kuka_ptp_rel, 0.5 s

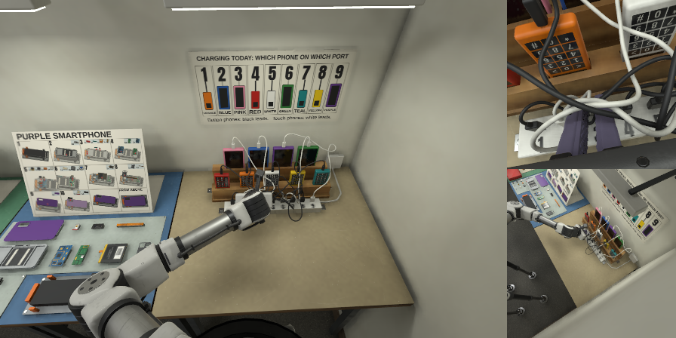R joints -62 63 105 117 -18 -67 -67, 794 -28 67, 72 -1 -69, 0 -100 1, 10. Torso joints 690. Base. Head -3 44. Camera 250 -4 726, 72 -3 -69, -5 -100 0

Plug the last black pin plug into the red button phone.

PTP_REL {A1 0.09, A2 0.25, A3 -0.52, A4 0.67, A5 -0.29, A6 -0.97, A7 0.05}
